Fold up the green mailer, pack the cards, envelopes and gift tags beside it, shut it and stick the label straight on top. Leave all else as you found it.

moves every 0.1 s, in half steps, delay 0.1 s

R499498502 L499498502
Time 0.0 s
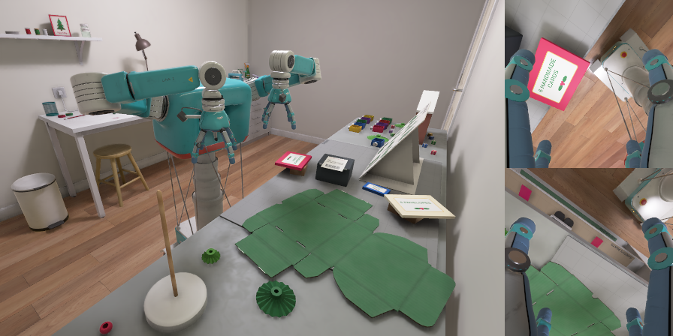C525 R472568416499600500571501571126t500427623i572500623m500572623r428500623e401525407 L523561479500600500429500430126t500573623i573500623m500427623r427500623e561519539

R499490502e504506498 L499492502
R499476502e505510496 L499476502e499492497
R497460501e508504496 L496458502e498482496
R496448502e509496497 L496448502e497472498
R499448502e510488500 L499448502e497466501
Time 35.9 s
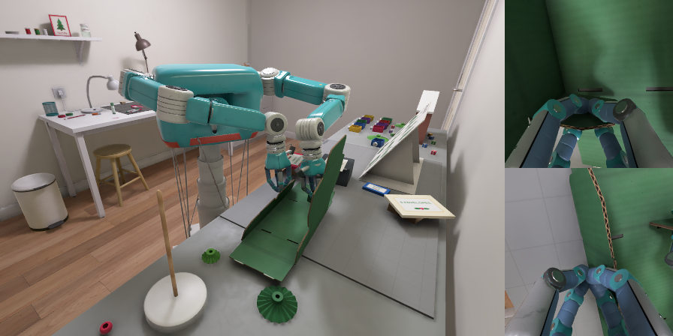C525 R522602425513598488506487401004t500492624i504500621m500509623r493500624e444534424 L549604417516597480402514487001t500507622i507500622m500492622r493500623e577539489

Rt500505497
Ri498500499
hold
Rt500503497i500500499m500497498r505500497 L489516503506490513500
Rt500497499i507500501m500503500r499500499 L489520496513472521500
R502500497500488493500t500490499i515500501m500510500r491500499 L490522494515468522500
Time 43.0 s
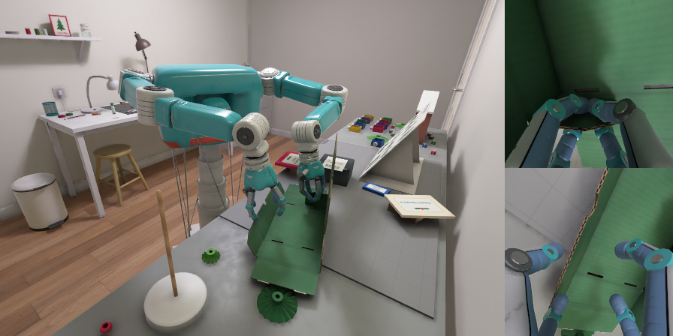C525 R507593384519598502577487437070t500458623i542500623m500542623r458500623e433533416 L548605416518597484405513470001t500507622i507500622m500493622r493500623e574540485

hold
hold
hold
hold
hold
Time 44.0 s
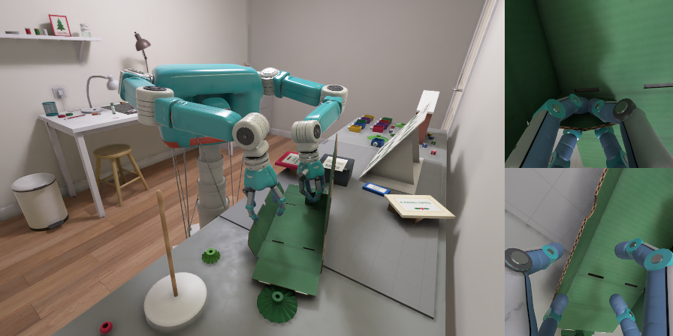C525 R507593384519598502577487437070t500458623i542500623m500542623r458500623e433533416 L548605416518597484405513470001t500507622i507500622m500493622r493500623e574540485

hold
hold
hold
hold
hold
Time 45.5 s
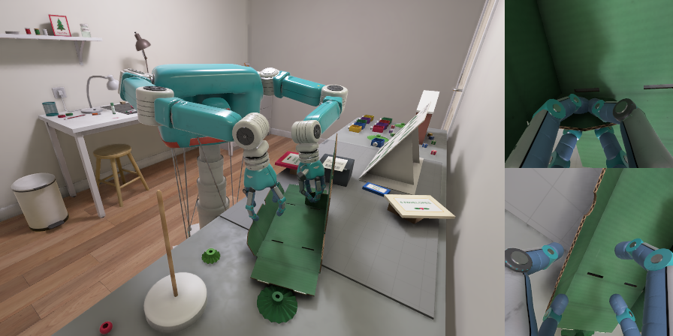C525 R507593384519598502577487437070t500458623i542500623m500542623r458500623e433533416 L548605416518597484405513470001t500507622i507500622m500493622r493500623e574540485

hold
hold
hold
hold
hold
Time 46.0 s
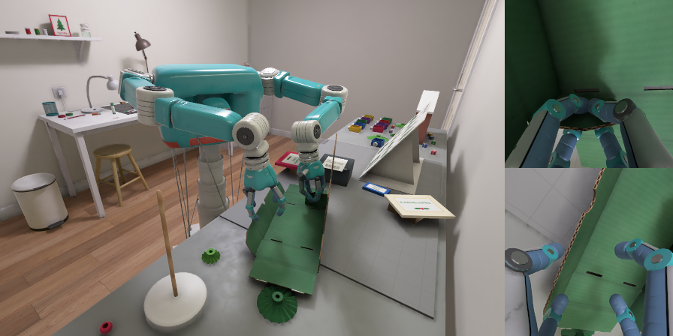C525 R507593384519598502577487437070t500458623i542500623m500542623r458500623e433533416 L548605416518597484405513470001t500507622i507500622m500493622r493500623e574540485

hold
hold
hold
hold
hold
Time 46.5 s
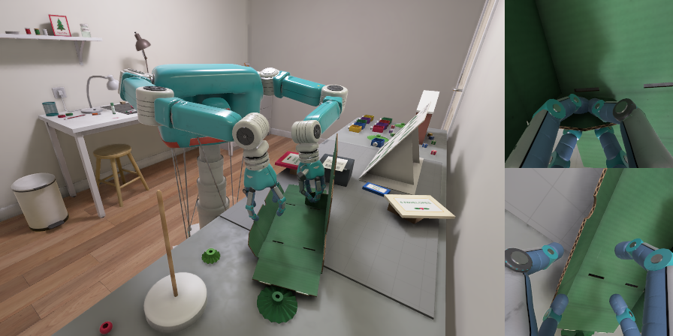C525 R507593384519598502577487437070t500458623i542500623m500542623r458500623e433533416 L548605416518597484405513470001t500507622i507500622m500493622r493500623e574540485

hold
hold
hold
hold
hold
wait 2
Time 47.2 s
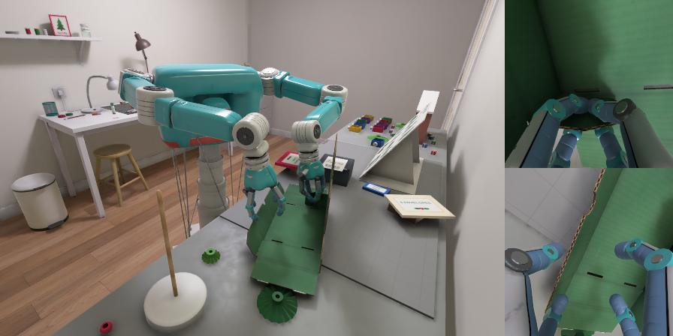C525 R507593384519598502577487437070t500458623i542500623m500542623r458500623e433533416 L548605416518597484405513470001t500507622i507500622m500493622r493500623e574540485

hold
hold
Lt500471474i461500457m500539457r539500456
hold
hold
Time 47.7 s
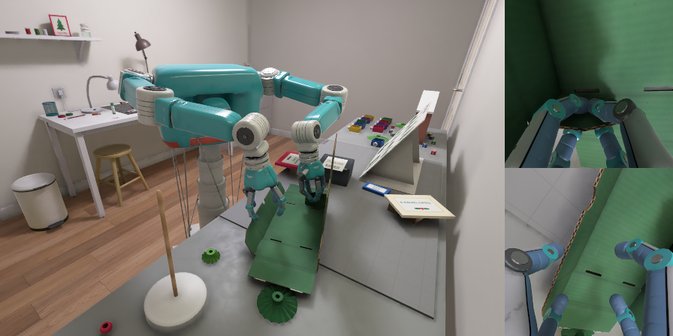C525 R507593384519598502577487437070t500458623i542500623m500542623r458500623e433533416 L548605416518597484405513470001t500507622i507500622m500493622r493500623e574540485

hold
hold
hold
hold
hold
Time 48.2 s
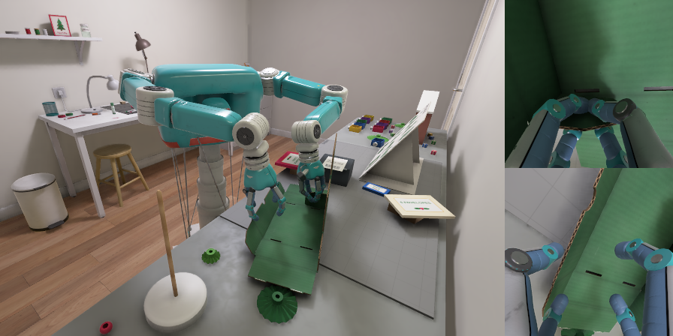C525 R507593384519598502577487437070t500458623i542500623m500542623r458500623e433533416 L548605416518597484405513470001t500507622i507500622m500493622r493500623e574540485

hold
hold
hold
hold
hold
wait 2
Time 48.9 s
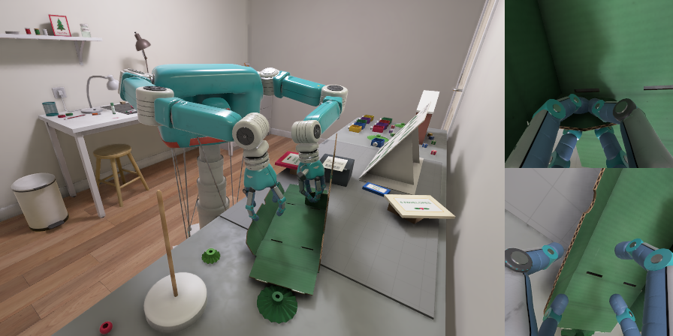C525 R507593384519598502577487437070t500458623i542500623m500542623r458500623e433533416 L548605416518597484405513470001t500507622i507500622m500493622r493500623e574540485

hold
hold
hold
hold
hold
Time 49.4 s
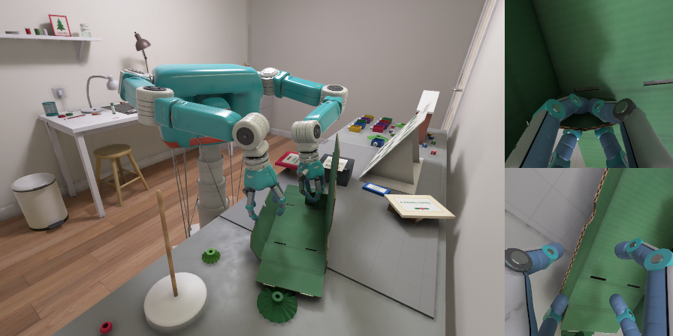C525 R507593384519598502577487437070t500458623i542500623m500542623r458500623e433533416 L548605416518597484405513470001t500507622i507500622m500493622r493500623e574540485

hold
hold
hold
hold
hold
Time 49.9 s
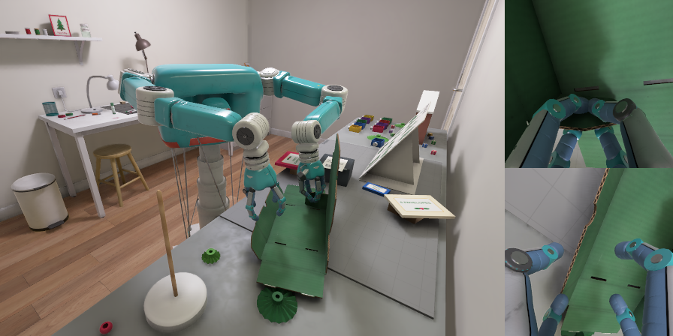C525 R507593384519598502577487437070t500458623i542500623m500542623r458500623e433533416 L548605416518597484405513470001t500507622i507500622m500493622r493500623e574540485

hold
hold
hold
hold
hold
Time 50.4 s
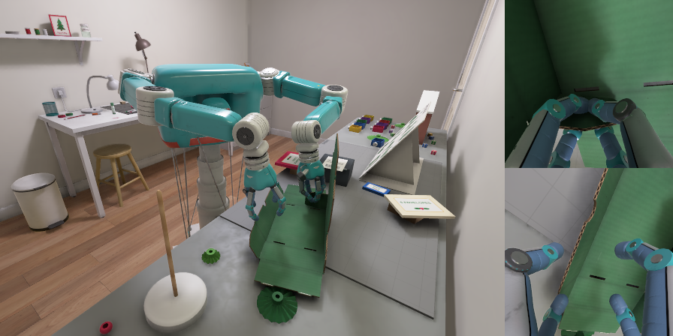C525 R507593384519598502577487437070t500458623i542500623m500542623r458500623e433533416 L548605416518597484405513470001t500507622i507500622m500493622r493500623e574540485

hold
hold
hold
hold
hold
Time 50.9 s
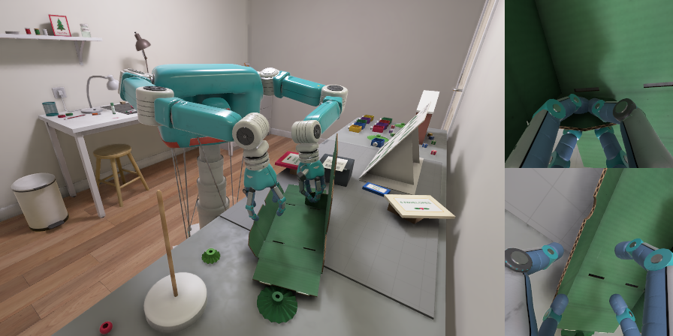C525 R507593384519598502577487437070t500458623i542500623m500542623r458500623e433533416 L548605416518597484405513470001t500507622i507500622m500493622r493500623e574540485

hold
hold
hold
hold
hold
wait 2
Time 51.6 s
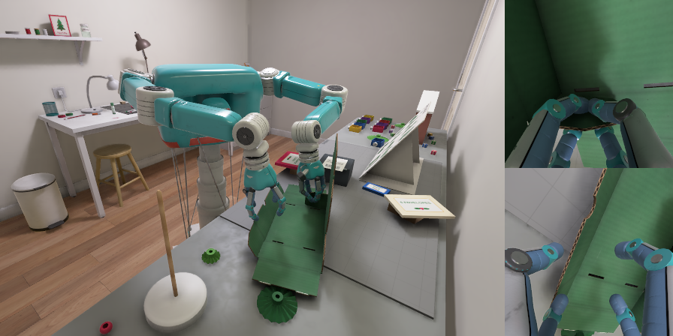C525 R507593384519598502577487437070t500458623i542500623m500542623r458500623e433533416 L548605416518597484405513470001t500507622i507500622m500493622r493500623e574540485

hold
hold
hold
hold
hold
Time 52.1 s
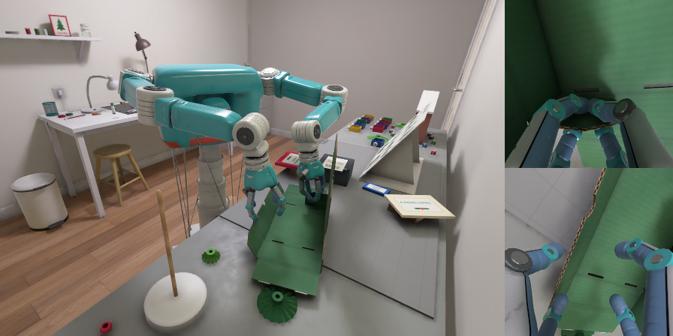C525 R507593384519598502577487437070t500458623i542500623m500542623r458500623e433533416 L548605416518597484405513470001t500507622i507500622m500493622r493500623e574540485

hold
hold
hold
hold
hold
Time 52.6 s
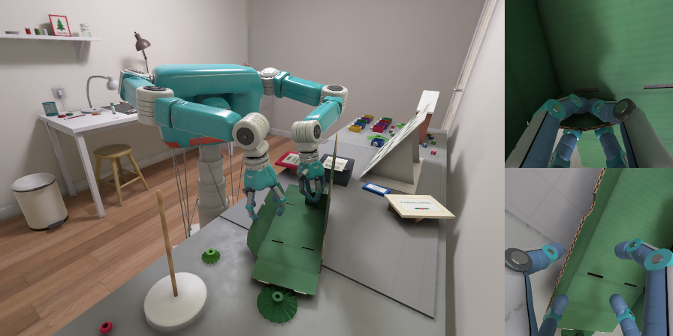C525 R507593384519598502577487437070t500458623i542500623m500542623r458500623e433533416 L548605416518597484405513470001t500507622i507500622m500493622r493500623e574540485

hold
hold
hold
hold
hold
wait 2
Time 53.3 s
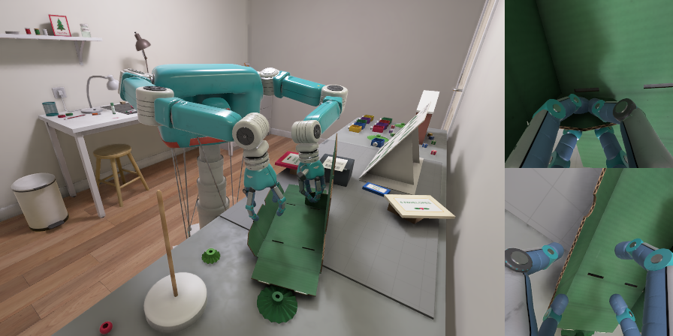C525 R507593384519598502577487437070t500458623i542500623m500542623r458500623e433533416 L548605416518597484405513470001t500507622i507500622m500493622r493500623e574540485

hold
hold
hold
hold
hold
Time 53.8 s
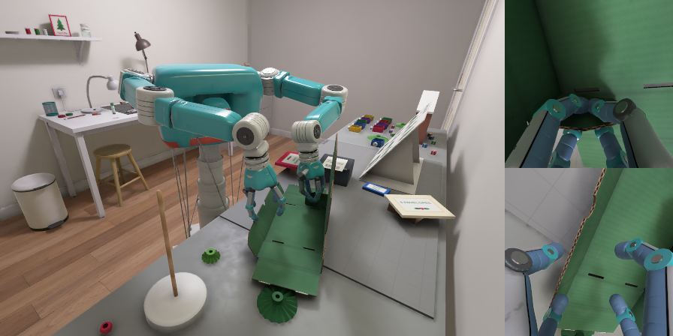C525 R507593384519598502577487437070t500458623i542500623m500542623r458500623e433533416 L548605416518597484405513470001t500507622i507500622m500493622r493500623e574540485

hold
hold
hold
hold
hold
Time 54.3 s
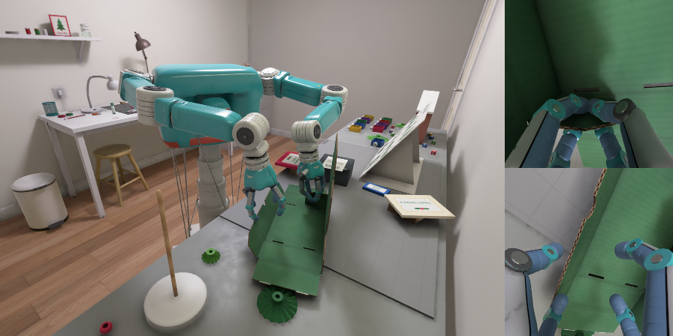C525 R507593384519598502577487437070t500458623i542500623m500542623r458500623e433533416 L548605416518597484405513470001t500507622i507500622m500493622r493500623e574540485

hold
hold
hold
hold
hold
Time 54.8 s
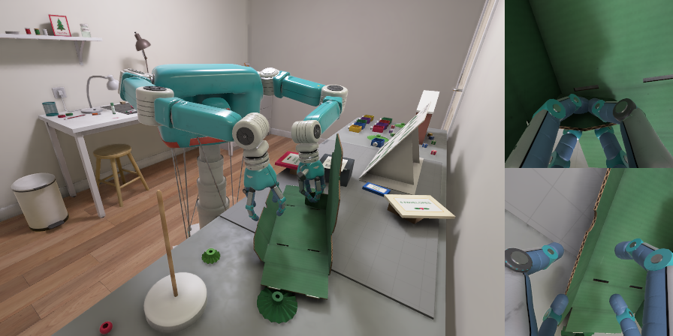C525 R507593384519598502577487437070t500458623i542500623m500542623r458500623e433533416 L547605416518597484405513470001t500507622i507500622m500493622r493500623e574540485

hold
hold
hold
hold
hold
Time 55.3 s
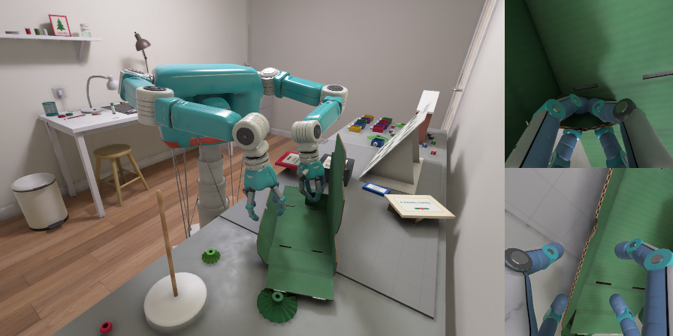C525 R507593384519598502577487437070t500458623i542500623m500542623r458500623e433533416 L548605416518597484405513470001t500507622i507500622m500493622r493500623e574540485

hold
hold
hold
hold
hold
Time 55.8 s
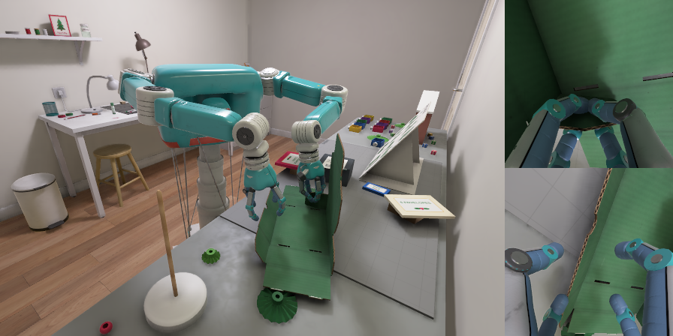C525 R507593384519598502577487437070t500458623i542500623m500542623r458500623e433533416 L548605416518597484405513470001t500507622i507500622m500493622r493500623e574540485

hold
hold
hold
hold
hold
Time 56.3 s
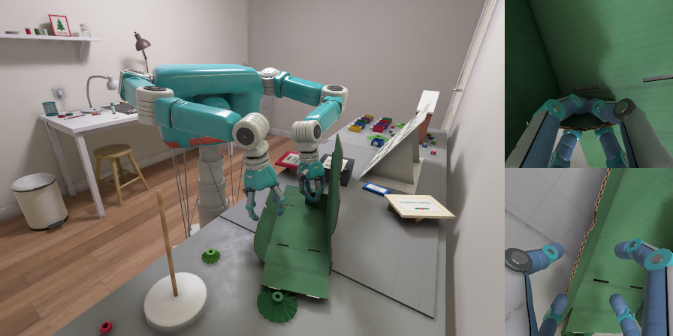C525 R507593384519598502577487437070t500458623i542500623m500542623r458500623e433533416 L548605416518597484405513470001t500507622i507500622m500493622r493500623e574540485

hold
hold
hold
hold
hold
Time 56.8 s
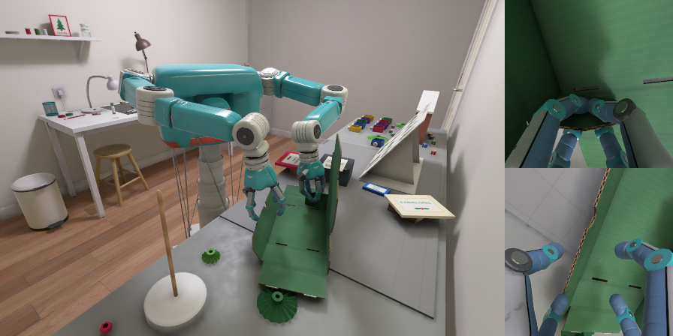C525 R507593384519598502577487437070t500458623i542500623m500542623r458500623e433533416 L548605416518597484405513470001t500507622i507500622m500493622r493500623e574540485

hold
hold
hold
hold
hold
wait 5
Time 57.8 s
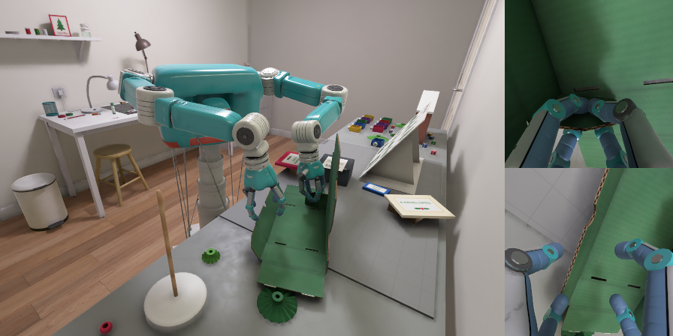C525 R507593384519598502577487437070t500458623i542500623m500542623r458500623e433533416 L548605416518597484405513470001t500507622i507500622m500493622r493500623e574540485

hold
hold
Lt500471475i461500456r539500457
hold
hold
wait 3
